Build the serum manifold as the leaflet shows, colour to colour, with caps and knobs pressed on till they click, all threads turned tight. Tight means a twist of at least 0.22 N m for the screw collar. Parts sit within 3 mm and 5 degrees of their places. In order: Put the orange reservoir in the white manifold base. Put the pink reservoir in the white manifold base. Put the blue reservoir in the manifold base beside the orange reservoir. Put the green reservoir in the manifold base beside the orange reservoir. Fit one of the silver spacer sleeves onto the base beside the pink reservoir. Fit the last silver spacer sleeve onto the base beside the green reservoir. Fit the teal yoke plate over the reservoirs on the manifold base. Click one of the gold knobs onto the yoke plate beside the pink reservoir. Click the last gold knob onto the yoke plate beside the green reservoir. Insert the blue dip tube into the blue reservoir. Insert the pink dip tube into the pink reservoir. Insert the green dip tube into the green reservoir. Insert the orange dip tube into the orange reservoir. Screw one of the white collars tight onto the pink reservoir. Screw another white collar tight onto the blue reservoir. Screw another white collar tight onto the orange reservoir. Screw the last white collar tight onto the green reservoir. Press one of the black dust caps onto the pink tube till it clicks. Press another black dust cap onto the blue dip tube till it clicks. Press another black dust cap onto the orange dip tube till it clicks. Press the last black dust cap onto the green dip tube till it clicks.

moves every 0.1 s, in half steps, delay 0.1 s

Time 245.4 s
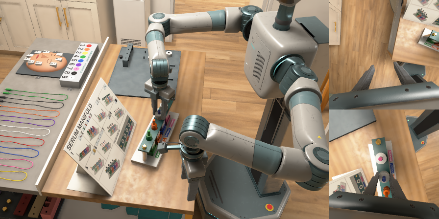C544 R501767522500600500574500432037e502699607 L524730402500600500482500598071e607682389

R503502503501648498500
R501502503501648498500
R501502503501648498500
R503502503501650498500
R503502503501650498500
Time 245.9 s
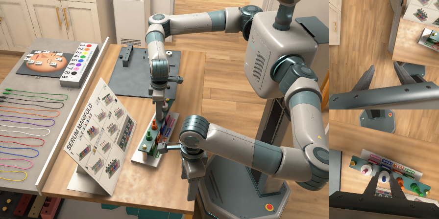C544 R501767522500600500481500402037e502701607 L525730402500600500482500598071e607682389

R503502503501650498500e501508498
R503502503501642498500
R503502503501604498500
R503502503501560498500
hold
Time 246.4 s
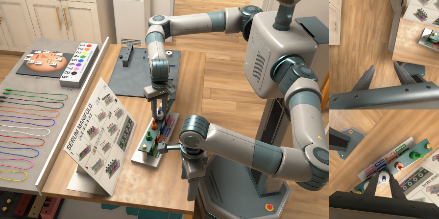C544 R501767522500600500409500459037e502702607 L525730402500600500482500598071e607682389

hold
hold
hold
R501498503500500500500
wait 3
R503500503500482500510
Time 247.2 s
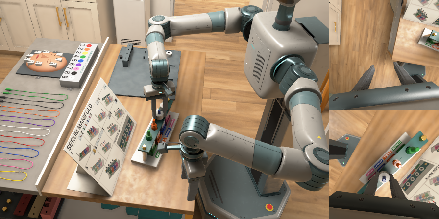C544 R501767522500600500405500470037e502702607 L525730402500600500482500598071e607682389

R503500503500460500500
R503500503500422500500
R501498503500390500500
R501496503500366500500
R501496503500356500500
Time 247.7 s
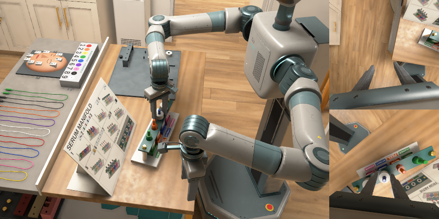C544 R501767522500600500426500433047e502702607 L524730402500600500482500598071e607682389

R501498503500352500500
R501498503500352500500
R501498503500352500500
R501498503500352500500
R503498503500352500500
